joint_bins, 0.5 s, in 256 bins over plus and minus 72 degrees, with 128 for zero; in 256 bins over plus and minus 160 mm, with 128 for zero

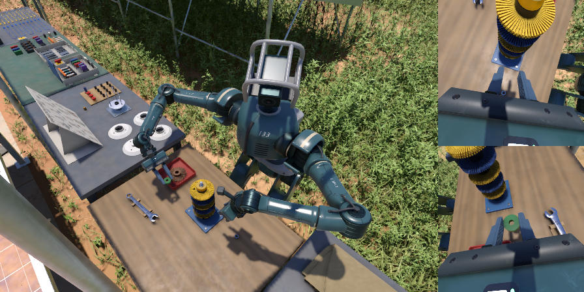R joints 96 63 -105 98 -41 57 -74, 465 -189 925, 1 76 -65, 100 -1 0, 30. L joints 107 57 -104 121 -68 55 -26, 395 108 953, 6 -55 -83, -99 -12 1, 30. Torso joints 323. Base. Camera 748 479 1836, -47 -52 -72, -73 69 -2

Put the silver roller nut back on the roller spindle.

149 126 130 156 115 113 176 0 128 118 114 128 105 143 146 69 129 128 128 128
